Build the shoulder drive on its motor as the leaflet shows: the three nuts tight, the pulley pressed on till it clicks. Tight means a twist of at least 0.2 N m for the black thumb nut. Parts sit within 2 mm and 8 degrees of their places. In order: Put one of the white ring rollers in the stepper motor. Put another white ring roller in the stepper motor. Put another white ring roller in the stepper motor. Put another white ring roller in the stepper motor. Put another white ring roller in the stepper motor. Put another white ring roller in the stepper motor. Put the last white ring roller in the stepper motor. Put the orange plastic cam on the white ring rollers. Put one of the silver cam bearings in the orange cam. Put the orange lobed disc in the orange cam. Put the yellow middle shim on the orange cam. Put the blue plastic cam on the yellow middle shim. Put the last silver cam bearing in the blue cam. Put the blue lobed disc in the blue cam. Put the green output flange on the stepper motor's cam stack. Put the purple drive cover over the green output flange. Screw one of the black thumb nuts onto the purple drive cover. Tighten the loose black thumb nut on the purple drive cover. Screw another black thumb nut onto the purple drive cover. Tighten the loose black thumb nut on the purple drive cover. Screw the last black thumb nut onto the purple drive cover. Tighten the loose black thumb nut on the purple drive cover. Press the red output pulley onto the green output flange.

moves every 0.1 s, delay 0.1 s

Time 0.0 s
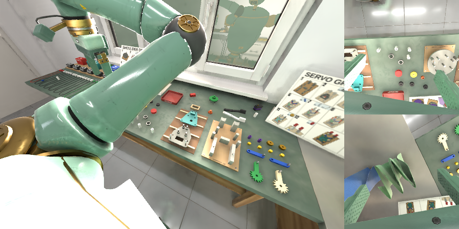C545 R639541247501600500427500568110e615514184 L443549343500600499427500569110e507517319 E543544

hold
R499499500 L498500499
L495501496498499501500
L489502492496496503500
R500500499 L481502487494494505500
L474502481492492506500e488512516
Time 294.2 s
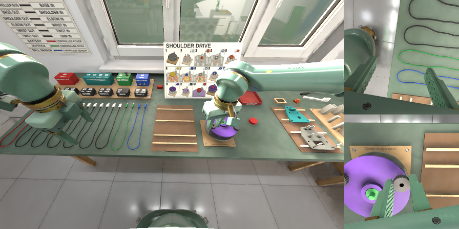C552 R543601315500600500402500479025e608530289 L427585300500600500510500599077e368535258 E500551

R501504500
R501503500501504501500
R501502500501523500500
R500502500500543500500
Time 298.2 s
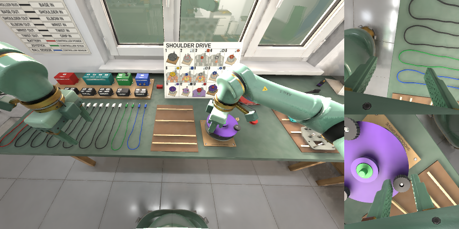C552 R543602315500600500462500407031e608559286 L427585300500600500510500599077e368535257 E500551

R500499500500448501500
R500500499500447501500
R500499499500446500500
R500499500500445500500
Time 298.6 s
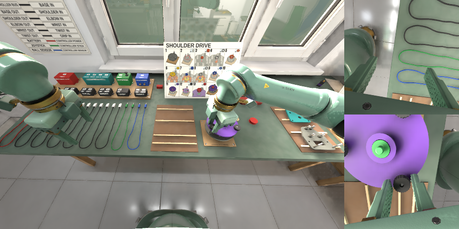C552 R543602315500600500542500409031e609552287 L427585300500600500510500599077e368535257 E500551

R500499500500446501500
R501499500500446501500
R501499499500447500500
R500500499500447500500
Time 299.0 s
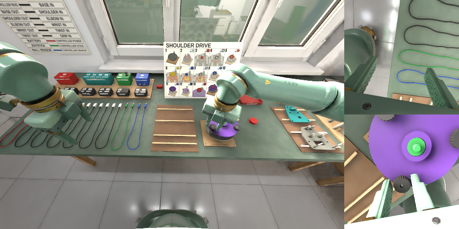C552 R543602315500600500592500460031e609548287 L427585300500600500510500599077e368535257 E500551

R500500500500446501500
R500499500500446501500
R500499499500446500500
R500499499500446500500
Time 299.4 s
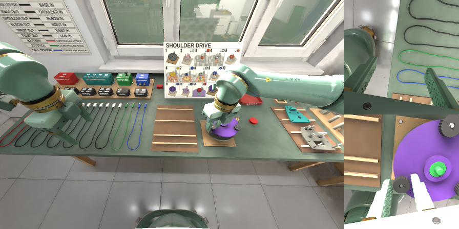C552 R543602315500600500587500550031e609541288 L427585300500600500510500599077e368535257 E500551

R500499500500446500500
R500500500500447501500
R500500499499446501500
R501499499499446500500
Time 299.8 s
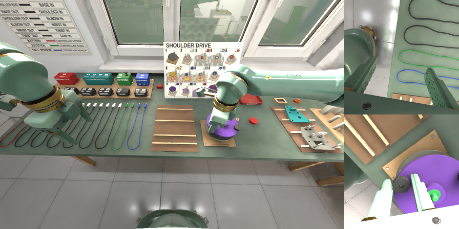C552 R543602315500600500532500595031e609537288 L427585300500600500510500599077e368535257 E500551

R500499500500446500500
R500499500500446501500
R500499500500446501500
R501500499500447500500
